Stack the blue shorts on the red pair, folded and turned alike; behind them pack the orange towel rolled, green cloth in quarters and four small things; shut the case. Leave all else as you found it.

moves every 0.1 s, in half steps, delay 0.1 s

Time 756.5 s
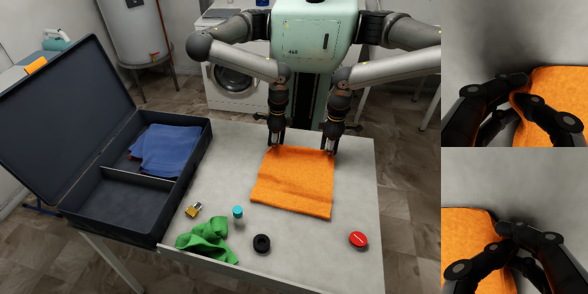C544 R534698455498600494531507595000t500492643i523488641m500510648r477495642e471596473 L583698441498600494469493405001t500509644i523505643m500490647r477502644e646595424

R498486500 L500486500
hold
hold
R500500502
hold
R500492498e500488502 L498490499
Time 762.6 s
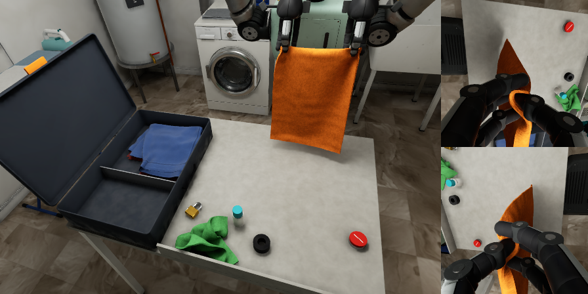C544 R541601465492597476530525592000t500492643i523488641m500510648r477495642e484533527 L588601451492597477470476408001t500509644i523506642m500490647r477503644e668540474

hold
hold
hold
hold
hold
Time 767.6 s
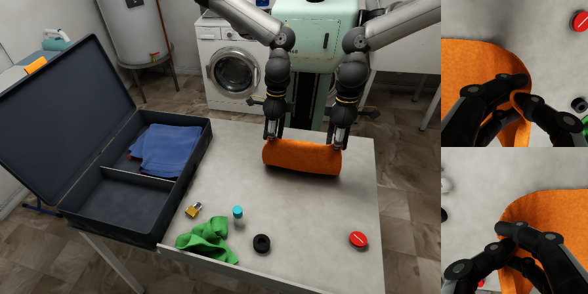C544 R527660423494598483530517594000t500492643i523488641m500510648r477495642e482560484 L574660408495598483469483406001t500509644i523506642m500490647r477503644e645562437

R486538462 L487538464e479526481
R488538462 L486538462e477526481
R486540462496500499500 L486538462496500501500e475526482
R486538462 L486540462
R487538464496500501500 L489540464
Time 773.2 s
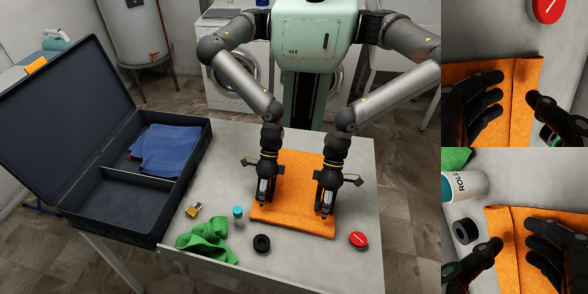C544 R516700390483583447526555579025t500478645i523520647m500520646r477520646e480598467 L563700375483583447474444421025t500522645i523479646m500479646r477480646e639600422

R507490527517500494500 L509490527517500496500
R505484519519500495500 L505484519519500493500
R503480514519500495500 L503480514519500493500
R502488508 L502488510511500495500
R501494504504502499500
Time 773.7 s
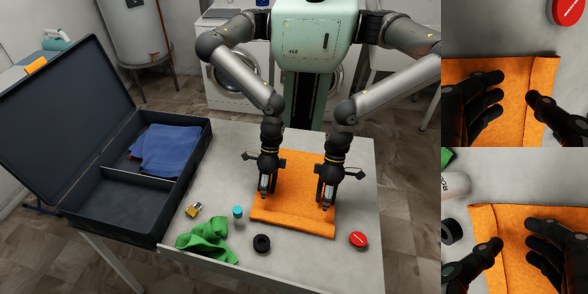C544 R518698396487591461528541587025t500478645i523520647m500520646r477520646e479595468 L565698381487591461472459413024t500522645i523479646m500480646r477480646e639597422

hold
R499498502500500500500
hold
B501500500
R500498502 B507500500
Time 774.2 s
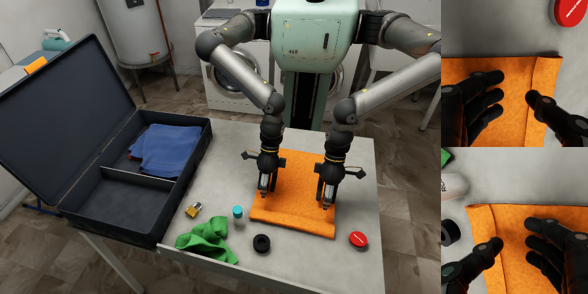C544 R518697396488592463528539588025t500478645i523520647m500520646r477520646e479595468 L565697381488592463471461413024t500522645i523479646m500480646r477480646e638596422

B519500500
L500500498 B530500500
L499504494502500500500 B534500500
B530500500
B522500500
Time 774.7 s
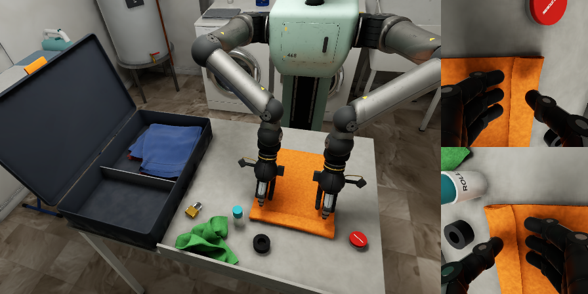C544 R514698385488592463529539588025t500478645i523520647m500520646r477520646e476596457 L562698370488592463471461412024t500522645i523479646m500480646r477480646e635597412

hold
hold
hold
hold
hold
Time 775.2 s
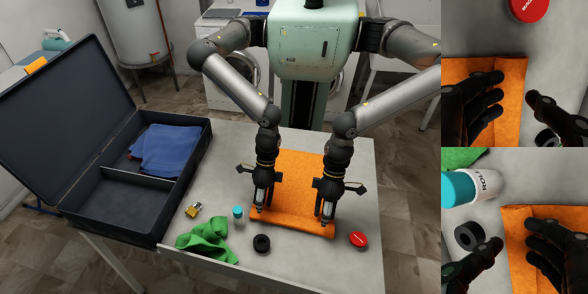C544 R513696381488592462528540587025t500478645i523520647m500520646r477520646e474595453 L560697367488592463471461413024t500522645i523479646m500480646r477480646e634596407

hold
L499498502
hold
hold
hold
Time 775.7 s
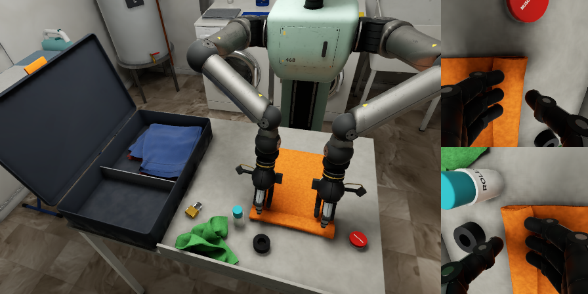C544 R513697380488592463528539588025t500478645i523520647m500520646r477520646e475595452 L560697366488592463471461412024t500522645i523479646m500480646r477480646e633596407

R494500493512500497500t500498500i500502500m500502500r500503500 L498500492512500497500t500503500i500498500m500497500r500497500
R490500486521500493500t500495500i500505500m500505500r500505500 L497500486521500493500t500505500i500496500m500495500r500495500
R489500482525500492500 L496498483525500492500
R492500486527500491500t500497500 L496500485527500491500
R493500487527500491500 L498500486527498491500
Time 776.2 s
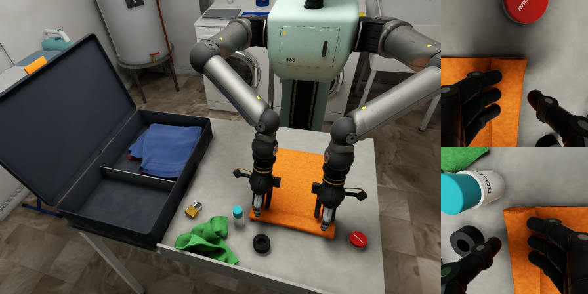C544 R511698378492596475530527592032t500475645i523524647m500524646r477524646e477596451 L559698363492596475470473409031t500525645i523477646m500476646r477476646e628597406

R493502487525500492500 L499500488525498492500
R493506487525500494500 L497504488525500492500
R493510489525500494500 L495510489525500492500
R496512491523500494500 L495514489523500492500
R494518493521502493500e612566477 L498516490521500493500
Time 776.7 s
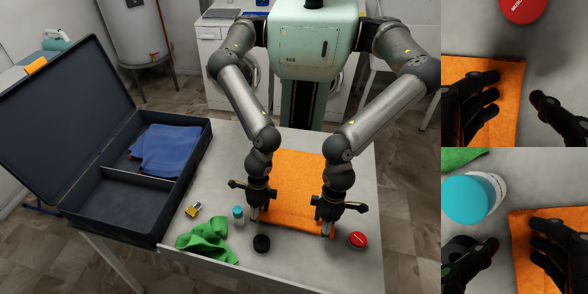C544 R509700375499600499531501595034t500474645i523525647m500525646r477525646e492602445 L559699360500600499469499405034t500527645i523475646m500475646r477475646e612600407

R500508494513500495500e598562487 L497510497515500496500
R503498497e556536494 L498502500
R503494503e520514499
Re506508500
L501500504500500498500
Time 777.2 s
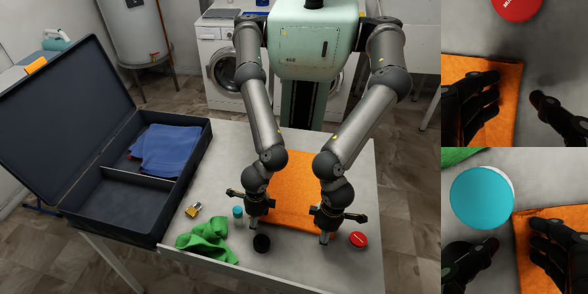C544 R509702373503599510531489595034t500474645i523525647m500525646r477525646e510612442 L558702358503599511469511406034t500527645i523475646m500475646r477475646e598606409

hold
hold
L501498506
hold
hold
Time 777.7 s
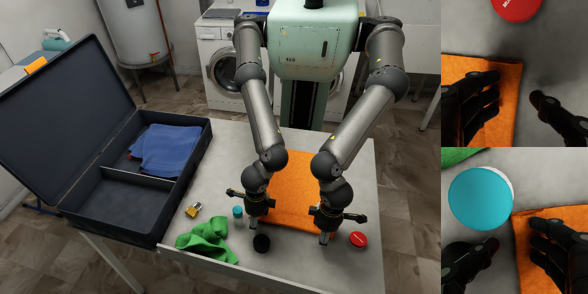C544 R509702373503599510531490595034t500474645i523525647m500525646r477525646e510612442 L558702358504599511469511406034t500527645i523475646m500475646r477475646e597607410

R501496510
hold
R498496509
R500498508502500500500
R500498508
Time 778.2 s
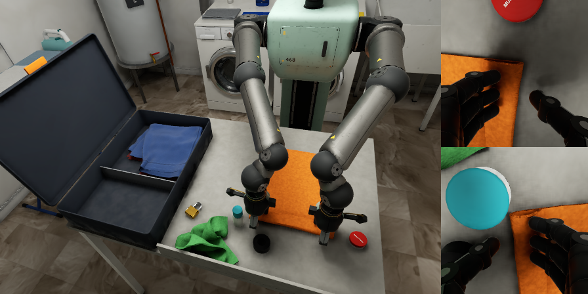C544 R510702373503599510531490595034t500474645i523525647m500525646r477525646e509612442 L558702358504599511469511406034t500527645i523475646m500475646r477475646e597606410

R500498508500500500500
R499502513 L501502506
R503510520 L502508508
R503516520 L502516508
R502520516 L502520508
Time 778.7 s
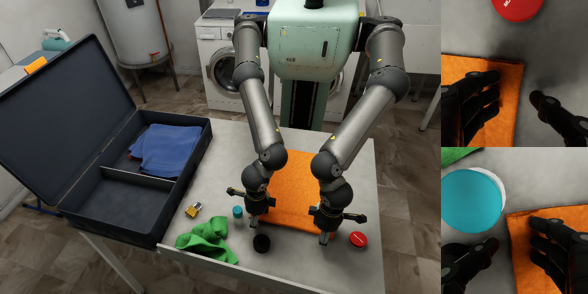C544 R510703375503599510531489595034t500474645i523525647m500525646r477525646e508612442 L558703358504599511469511406034t500527645i523475646m500475646r477475646e598607410

R501516512 L502516508
R502506508 L503506505
hold
Rr500501501 Li500499501
Rt500501500 Lm500499501r500499501
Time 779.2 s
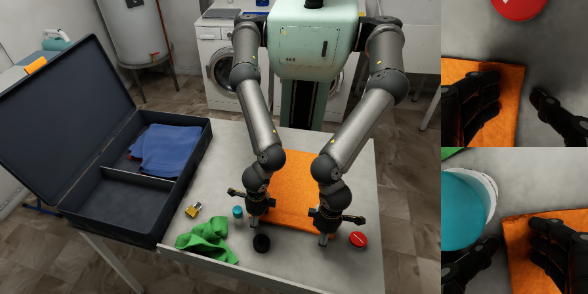C544 R510706376503599511531489594033t500474645i523524647m500525646r477524646e506612442 L558706359503599510469511406033t500527645i523476646m500475646r477475646e598609410

R502502508t500504500i500496500m500497501r500497501 L501502506t500497500i500503500m500503500r500503500
R502502510502500500500t500505500i500495500m500496500r500495500 L502502510502500500500t500496500i500505500m500504500r500504500
R503502512t500505500m500496500r500495500 L505502511m500505500r500505500
R503502512502500500500t500505500i500495500m500495500r500495500 L504502509504500499500t500496500i500504500m500504500r500504500
R503502512504500499500t500505500i500495500r500495500 L502500510t500496500i500504500m500504500r500504500
R503502512t500505500i500496500m500496500r500495500 L502500510502500500500t500496501i500504501m500504501r500504501
